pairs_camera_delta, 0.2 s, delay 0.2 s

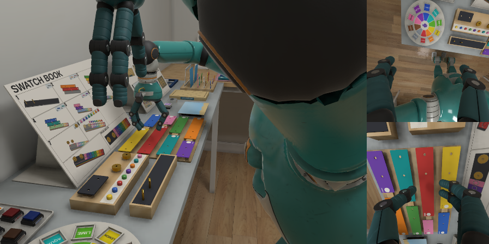R -111 11 953, -1 93 36, -98 -8 19, 45, tips 0 -32 145, 12 30 147, -12 30 147. L -74 -58 386, 0 93 36, 10 -36 93, 126, tips 0 75 145, 12 -74 147, -12 -74 147. Base. Camera 431, 0 -93 -36

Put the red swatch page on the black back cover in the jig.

R: position x=+4 y=+24 z=+12 rotation rx=+0.0 ry=+0.0 rz=+0.0 thumb thumb_x=+0 thumb_y=+0 thumb_z=+0 index index_x=+0 index_y=+0 index_z=+0 middle middle_x=+0 middle_y=+0 middle_z=+0 | base forward=+0 left=+0 turn_left=+0.0
